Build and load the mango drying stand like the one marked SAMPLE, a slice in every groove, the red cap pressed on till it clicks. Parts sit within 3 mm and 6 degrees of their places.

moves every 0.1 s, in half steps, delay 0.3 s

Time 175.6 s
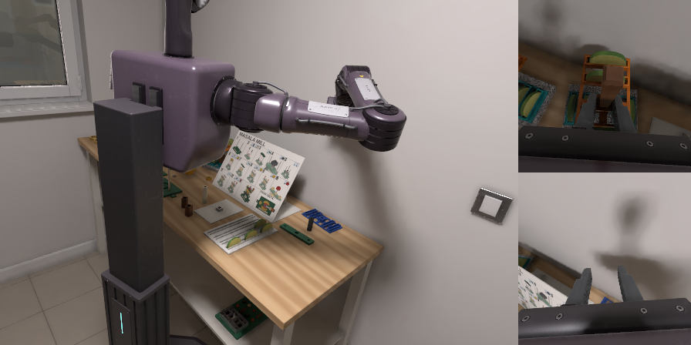C523 R587569554519562576597500476037e575541428 L469645662530579554587500451023e401553576

L498516497
L498510497500500500510
L498504497500500500509
hold
hold
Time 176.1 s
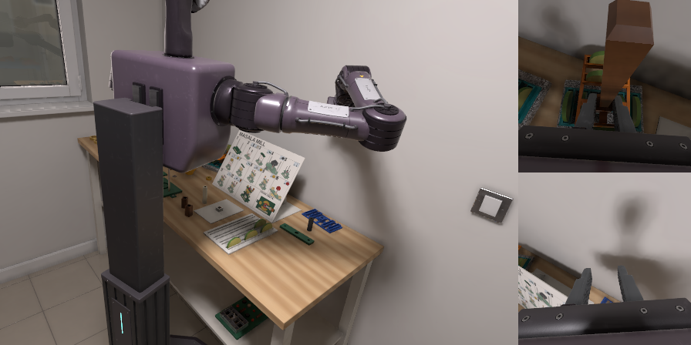C523 R587569554519562576597500476037e575541428 L469653662530579554587500451023e405559575

hold
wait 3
L496488491
L491478484
L483460473e463464504
L475448459
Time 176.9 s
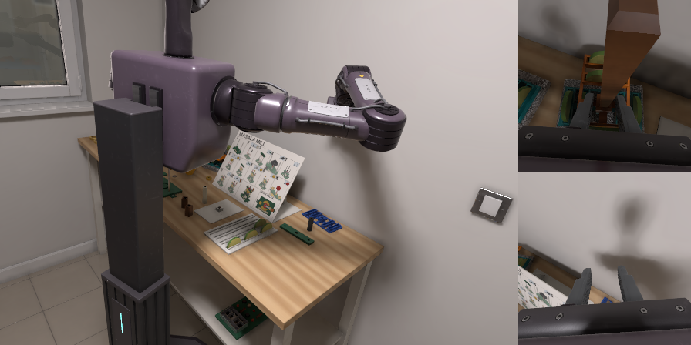C523 R587569554519562576597500476037e575541428 L469654662530579554587500451032e405559575

L470446440500508500500
L467456426500518500500
L467474416500526500500
L469492412500534500500
L471504410497536500500e437486474
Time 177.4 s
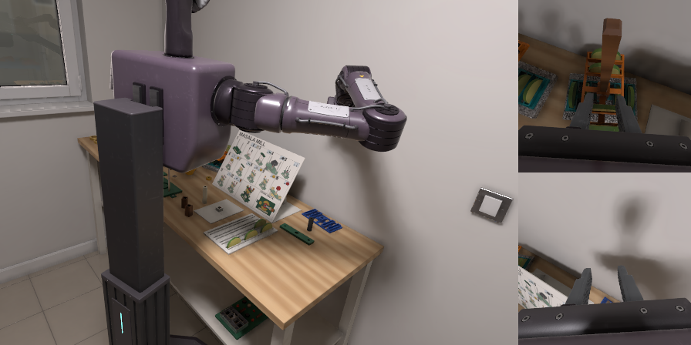C523 R587569554519562576597500476037e575541428 L464643653532579553586500449032e390550575

L472504409497536500505e443488472
L473502406500538500500e442490467
L470504406500538500500
L470504403500536500500
L471502400500536500500
